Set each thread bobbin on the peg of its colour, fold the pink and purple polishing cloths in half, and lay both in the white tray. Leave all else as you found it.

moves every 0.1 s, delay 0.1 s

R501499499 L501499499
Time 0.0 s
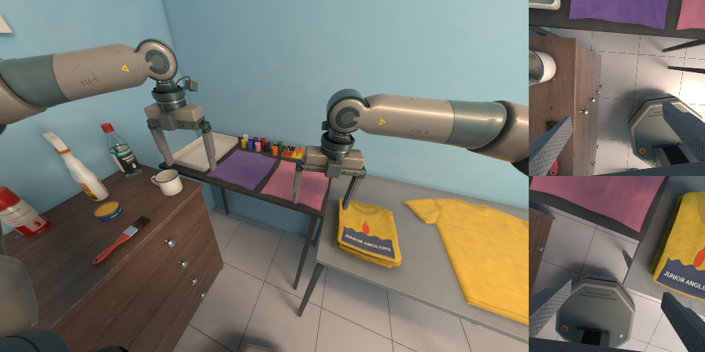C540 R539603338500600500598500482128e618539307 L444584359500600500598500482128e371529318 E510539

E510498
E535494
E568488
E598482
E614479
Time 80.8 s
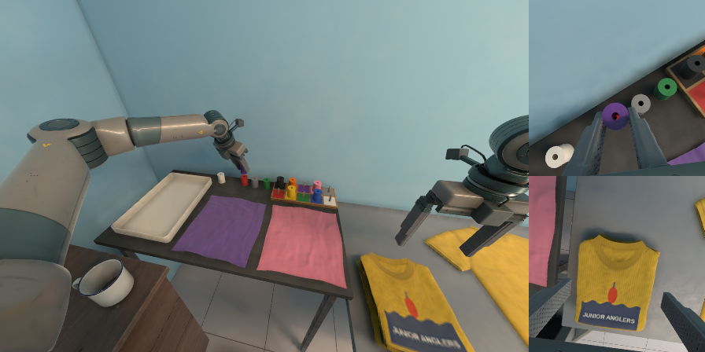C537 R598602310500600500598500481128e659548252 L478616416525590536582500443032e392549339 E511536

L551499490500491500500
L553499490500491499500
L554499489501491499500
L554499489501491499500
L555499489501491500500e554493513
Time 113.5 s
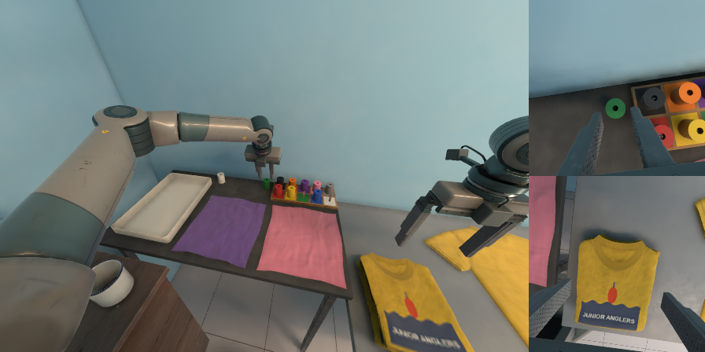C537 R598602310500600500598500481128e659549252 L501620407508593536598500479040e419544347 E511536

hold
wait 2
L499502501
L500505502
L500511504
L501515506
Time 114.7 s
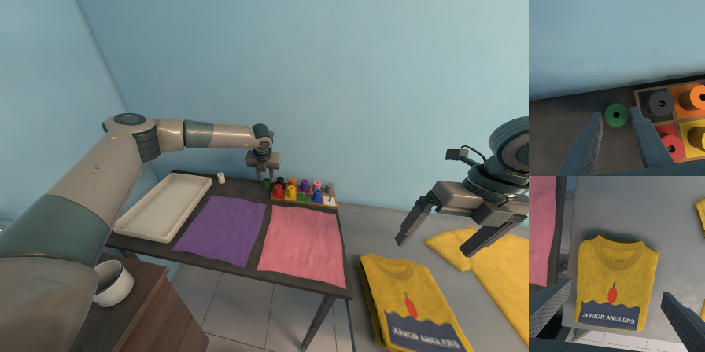C537 R598602310500600500598500481128e659548252 L501628410508593536598500478040e421549349 E511536

L500513505
hold
hold
hold
hold
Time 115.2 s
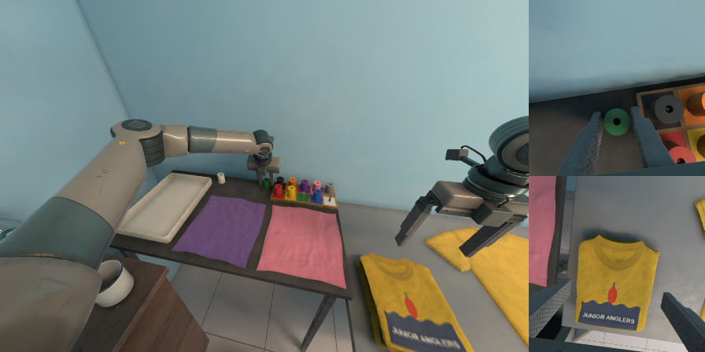C537 R598602310500600500598500481128e659548252 L502634412508593536598500479040e422553349 E511536

L499499500500500500496
hold
L499499499500500500496
hold
L499499499501500500496
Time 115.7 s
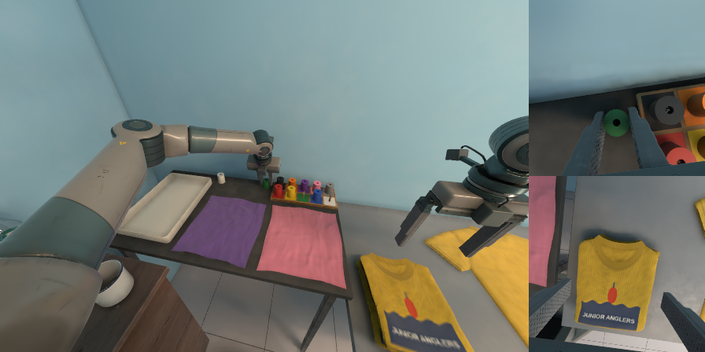C537 R598602310500600500598500481128e659548252 L502634413508593536598500479033e422553349 E511536

hold
L499499499500499500496
hold
L499499499500500500505
hold
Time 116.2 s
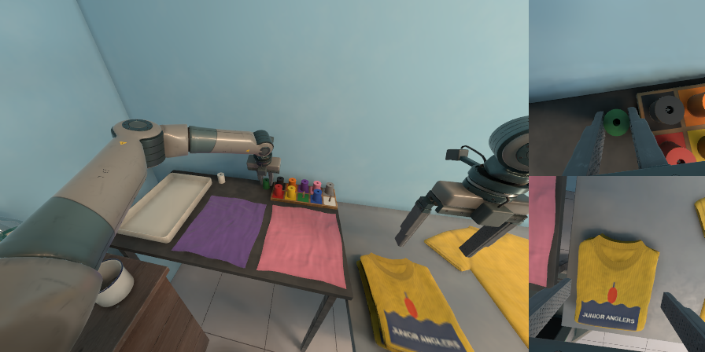C537 R598602310500600500598500481128e659548252 L502634413508593537598500479032e422553349 E511536

hold
L499494499
L499488499
L499478499
L499471499
L500464499
L503460497
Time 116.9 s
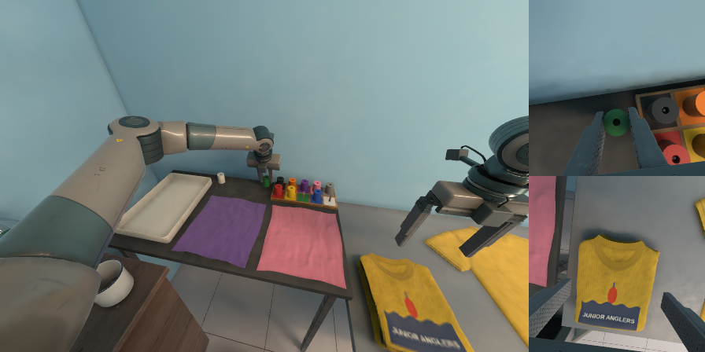C537 R598602310500600500598500481128e659548252 L502629413508593537598500479032e422550349 E511536

L512462492
L522468486
L532479481
L538488477
L543495475e535493502
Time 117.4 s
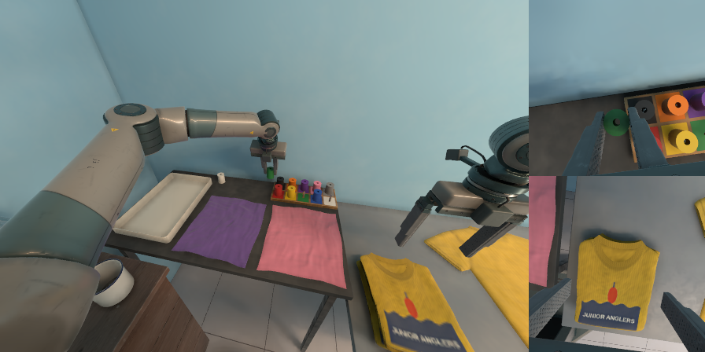C537 R598602310500600500598500481128e659549252 L507616410508593537598500479032e425543348 E511536

L546497473
L548499472
L548499472
L545499474
L541500476
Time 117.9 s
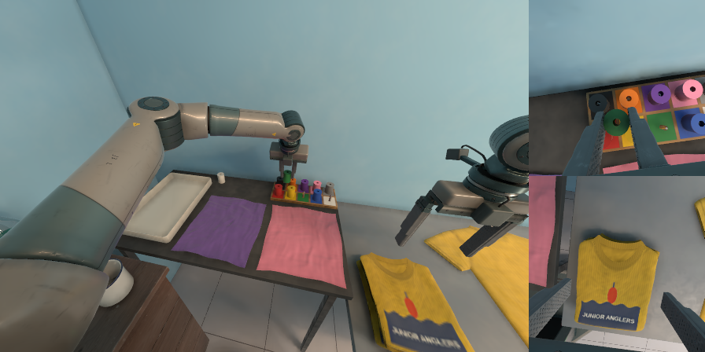C537 R598602310500600500598500481128e659548252 L525614400508593537598500479032e439540349 E511536

L534503479
L527508483
L519511488
L513513491
L507510495
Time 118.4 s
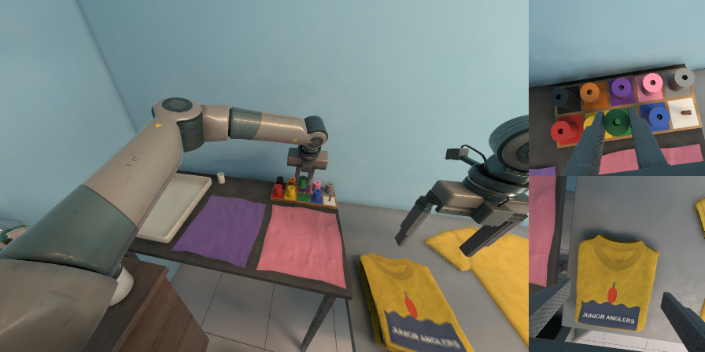C537 R597602310500600500598500481128e658548253 L538616392508593537598500479032e451541349 E511536

hold
hold
hold
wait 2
L498500499
L498502499
